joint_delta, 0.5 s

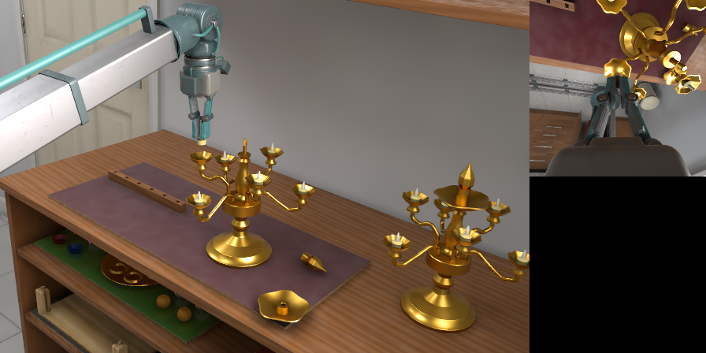R joints -4 105 208 208 -2 -104 -11, 899 53 288, 2 -4 -100, 25 -97 4, 6. Torso joints 615. Base. Camera 54 -784 721, 72 56 -41, 64 -77 7

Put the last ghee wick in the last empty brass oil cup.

R501478495495500522500501
